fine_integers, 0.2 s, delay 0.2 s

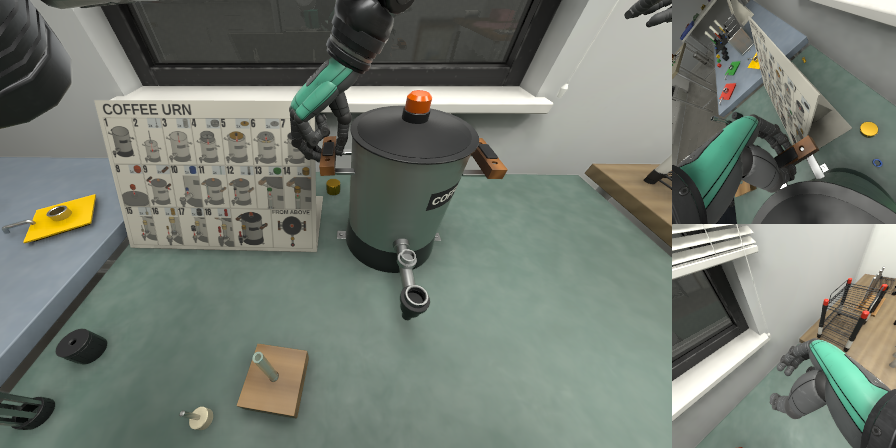R 623 -377 1135, 54 35 -77, 43 -90 -11, 35, tips 15 22 125, 24 71 126, 7 72 125, -10 40 66, -21 39 60. L 583 32 959, 0 -18 -98, 0 -98 18, 19, tips 15 -29 124, 23 -64 125, 6 -64 125, -10 -42 56, -22 -42 51. Base. Head 2 30. Camera 210 3 1168, 69 3 -72, 3 -100 -1
62316,-37685,113466,-26840,-5510,-9225,3471,1473,2170,12468,2396,7122,12555,656,7159,12518,-968,4011,6597,-2108,3880,5953,58263,3188,95879,29623,16,-23,1942,1539,-2922,12374,2335,-6357,12500,617,-6371,12471,-1035,-4206,5624,-2195,-4153,5122,0,0,0,356,5306

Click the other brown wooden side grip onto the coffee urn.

62278,-37667,113504,-26839,-5512,-9233,3469,1480,2179,12469,2401,7139,12558,653,7165,12515,-1015,4063,6558,-2085,3883,5964,58224,3160,95858,29615,5,-31,491,1540,-4023,12174,2248,-5795,12314,596,-5833,12284,-1056,-4227,5611,-2127,-4070,5187,5,2,0,356,5306
